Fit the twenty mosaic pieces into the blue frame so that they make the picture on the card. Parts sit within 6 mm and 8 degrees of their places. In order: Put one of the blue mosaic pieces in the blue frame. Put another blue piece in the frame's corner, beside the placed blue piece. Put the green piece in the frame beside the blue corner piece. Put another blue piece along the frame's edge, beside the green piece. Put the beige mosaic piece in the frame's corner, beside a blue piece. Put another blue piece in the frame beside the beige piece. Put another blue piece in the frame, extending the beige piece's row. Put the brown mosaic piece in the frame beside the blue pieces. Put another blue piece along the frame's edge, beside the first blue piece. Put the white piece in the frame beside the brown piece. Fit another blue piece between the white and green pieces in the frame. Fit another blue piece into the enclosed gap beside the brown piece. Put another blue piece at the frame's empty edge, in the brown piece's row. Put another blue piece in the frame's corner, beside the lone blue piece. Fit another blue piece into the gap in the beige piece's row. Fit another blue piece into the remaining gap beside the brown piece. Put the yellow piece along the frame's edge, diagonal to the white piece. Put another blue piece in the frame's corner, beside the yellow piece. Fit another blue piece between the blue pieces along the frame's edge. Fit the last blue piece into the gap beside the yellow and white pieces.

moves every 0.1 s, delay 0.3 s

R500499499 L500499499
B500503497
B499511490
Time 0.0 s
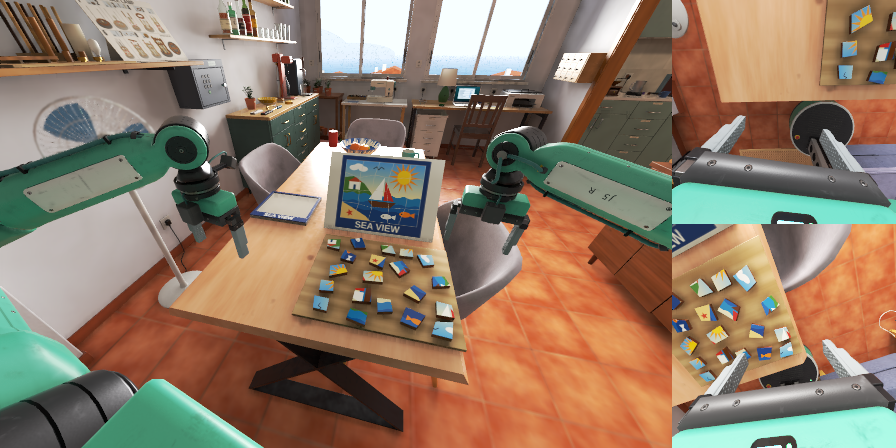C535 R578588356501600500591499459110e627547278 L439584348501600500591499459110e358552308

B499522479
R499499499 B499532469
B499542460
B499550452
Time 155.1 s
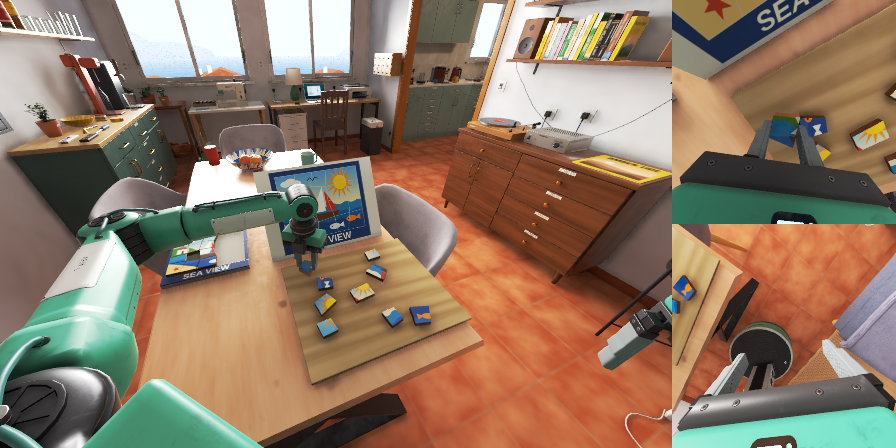C535 R602583283500600500591500459110e657551211 L474629377500600500596500473037e388574340

L433500510500486501500
L434500512500486501500
L435501514500485500500
L435503515500485500500
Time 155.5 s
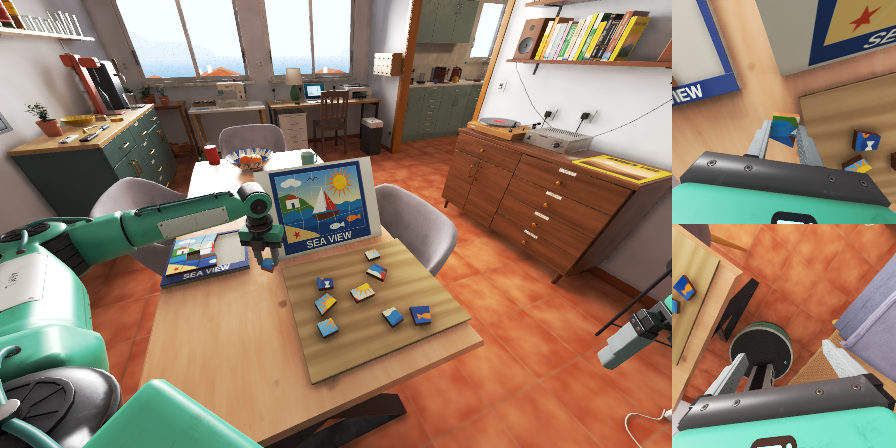C535 R602583283500600500591500459110e657551212 L445629381501600500600499495037e370570325

L435504517500486500500
L436504517500486500500
L439504519501486501500
L444504519501487501500
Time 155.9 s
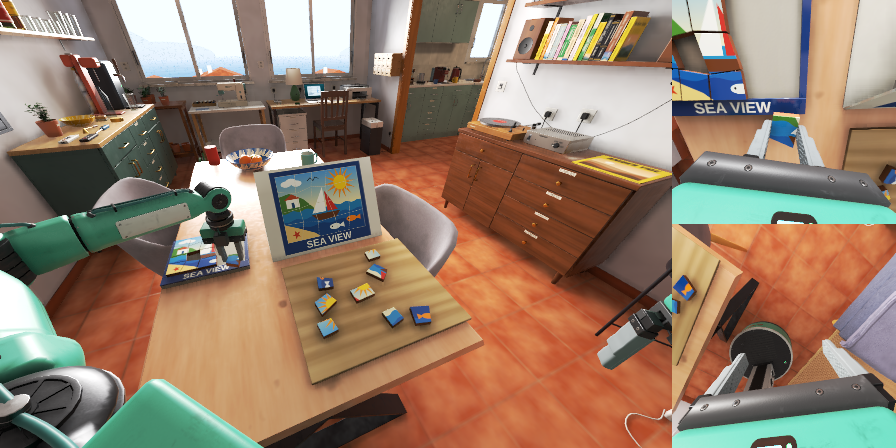C535 R602583284500600500591500459110e657551212 L416630387500600500599500517037e360565313

L454503516500489500500
L466501512500492500500
L480500507501495501500
L492499503
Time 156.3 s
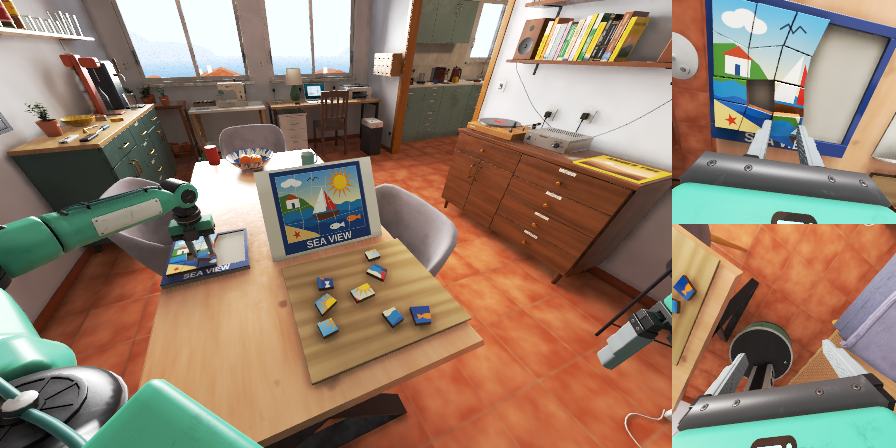C535 R602583284500600500591500459110e657551212 L387633396500600500592500539037e358564309

L498498501
L500498500500500500500
L500499499
hold
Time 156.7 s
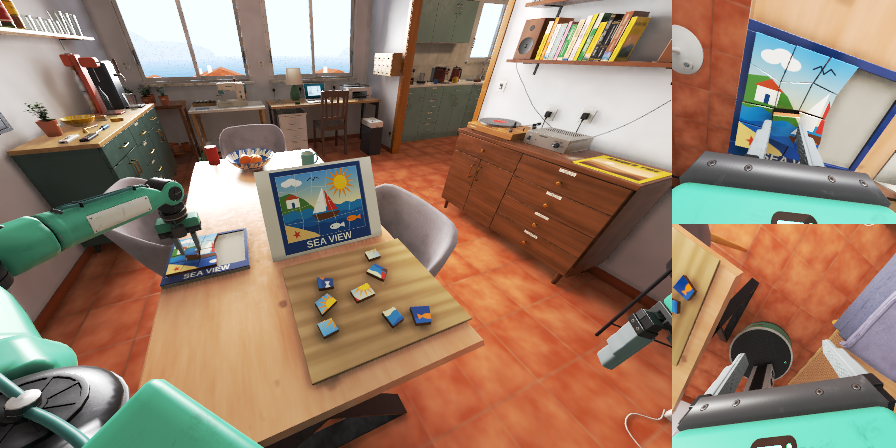C535 R602583284501600500591500459110e657551212 L379633399500600500590500544037e358564309

hold
hold
L502498498
L503498498
hold
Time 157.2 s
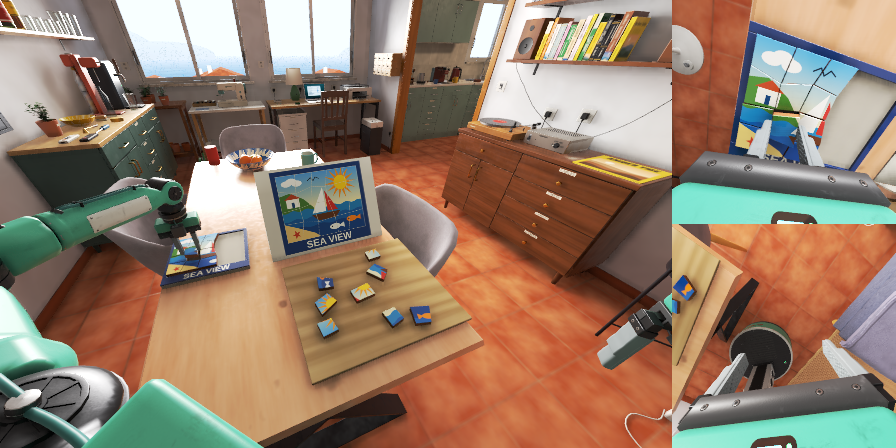C535 R602583284501600500591500459110e657551212 L379633399500600500590500544037e358564309

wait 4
L500499499
L499500498500499500500
L499502498
L500503499
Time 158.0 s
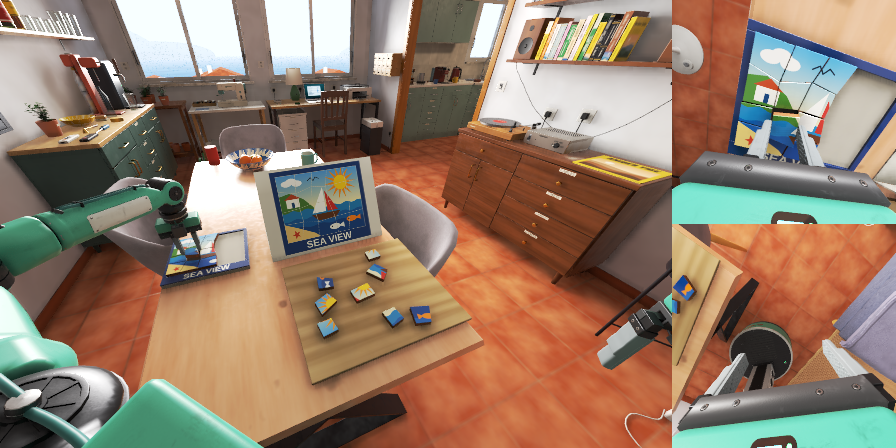C535 R602583284501600500591500459110e657551212 L380633399500600500590500544037e358564309

L501503499
L500503499
L500503499
L500503499501500500500
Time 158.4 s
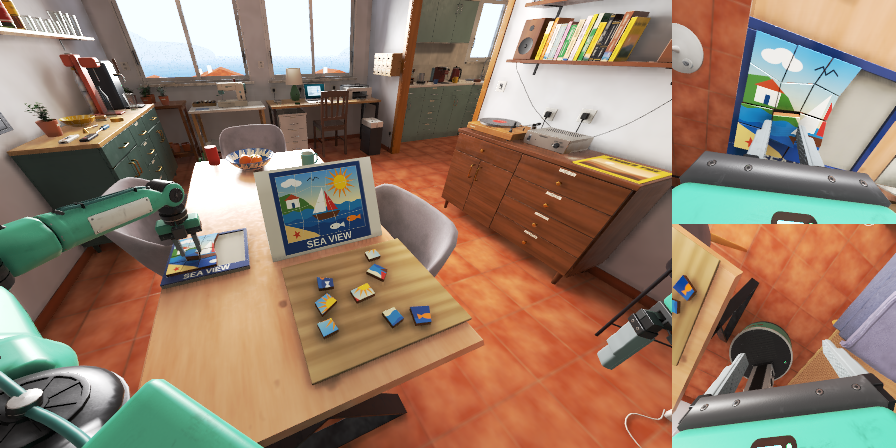C535 R602583284501600500591500459110e657551212 L379635399500600500589500545037e358564309

L501502499
L500502499
L500503499
L500503499
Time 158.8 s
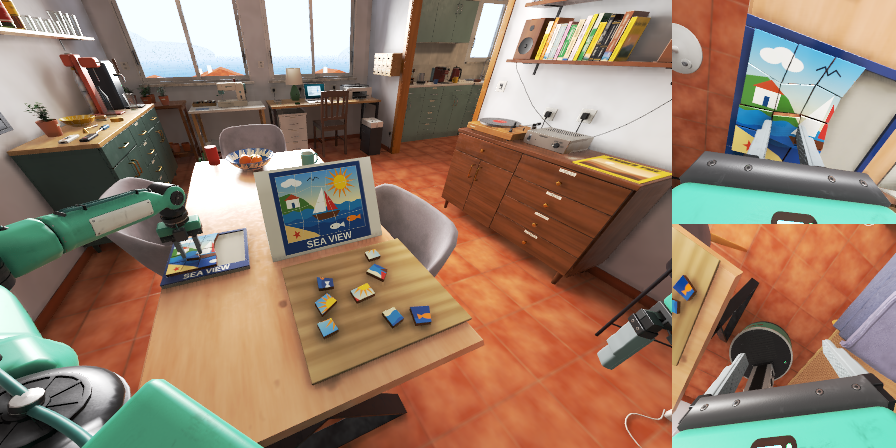C535 R602583284501600500591500459110e657551212 L379637399500600501589500545037e358565309

L501502499
L501498499
hold
L500499499
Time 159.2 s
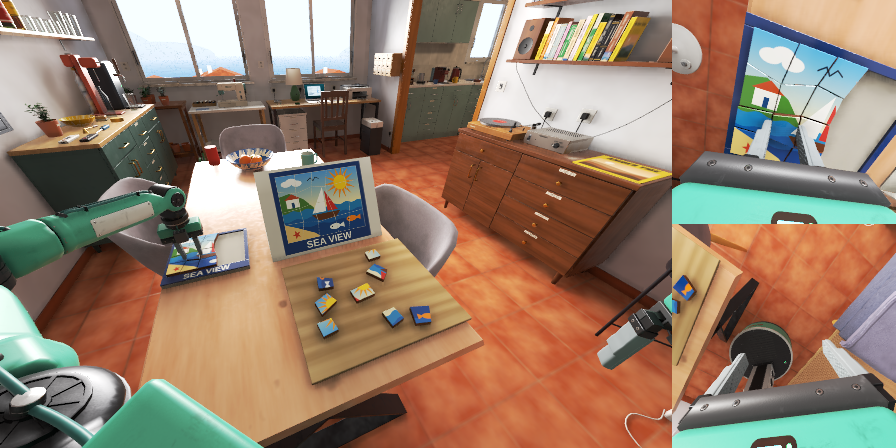C535 R602583284500600500591500459110e657551212 L379638399500600501589500545037e358565310

hold
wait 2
L500499499500500500510
L500499499500500500507
hold
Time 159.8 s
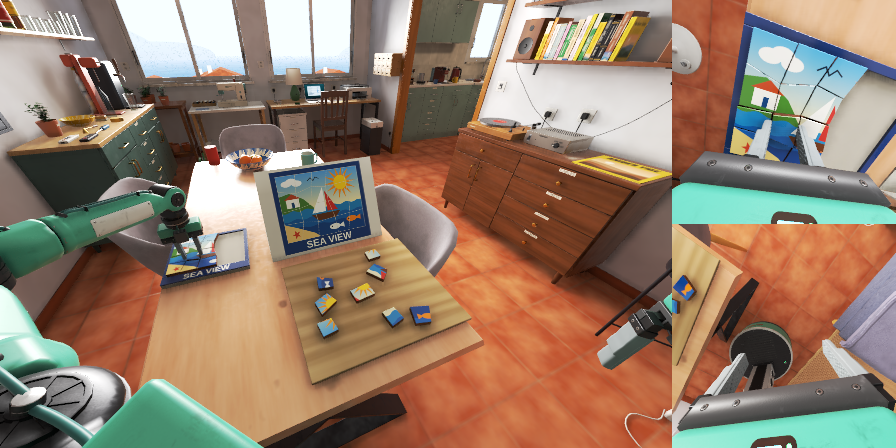C535 R602583284500600500591500459110e657551212 L379638399500600501589500545036e358565310

hold
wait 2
L501495499
L501491498500500500511
L502486498500501500500
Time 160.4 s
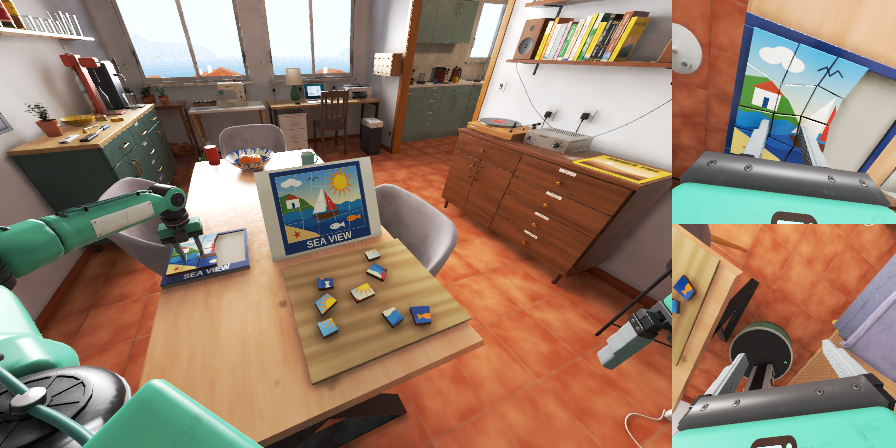C535 R602583284501600500591500459110e657551212 L379638399500600500589500545043e358565310

L507484496500502500500
L522486492500506500500
L538489486500510501500
L552493481500514501500
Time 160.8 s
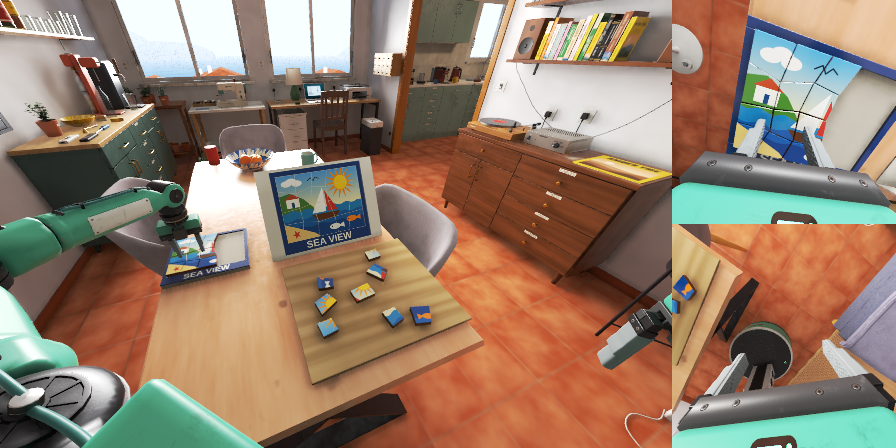C535 R602583284501600500591499459110e657551212 L381633398500600500590500544054e358564309

L560496478500517500500
L564498476500518500500
L566499476500518500500
L565499477500518499500
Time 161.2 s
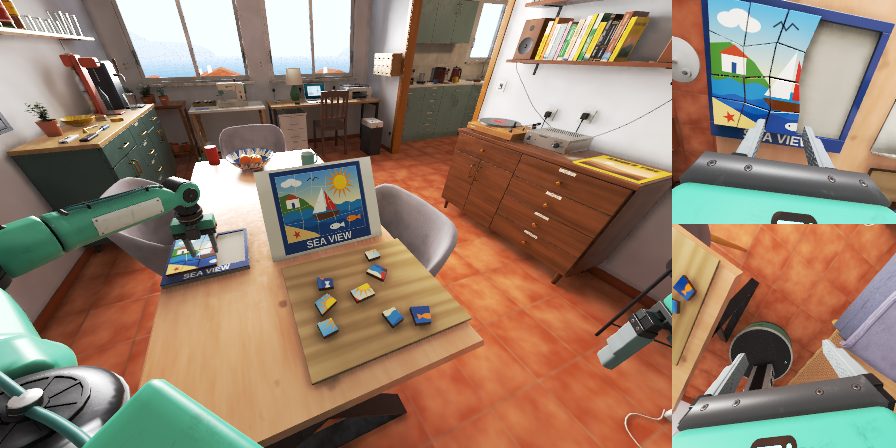C535 R602583284501600500591499459110e657551212 L398630393499600500596501529054e358564309

L565499477499518499500
L565499476499518500500e520512526
L566499476500518500500e524511529
L565499477500518500500
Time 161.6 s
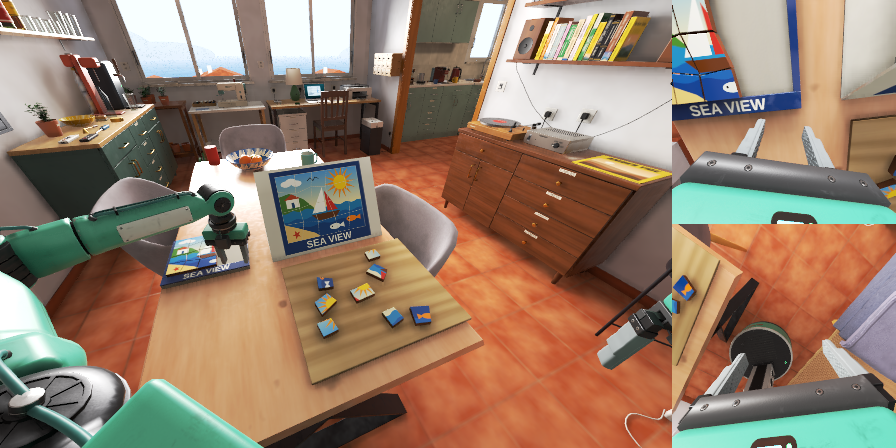C535 R602583284500600500591500459110e657551212 L426630383500600501600500502054e361567314

L565499476500518500500
L565499477500517499500
L564499477499517499500
L565500477499518500500
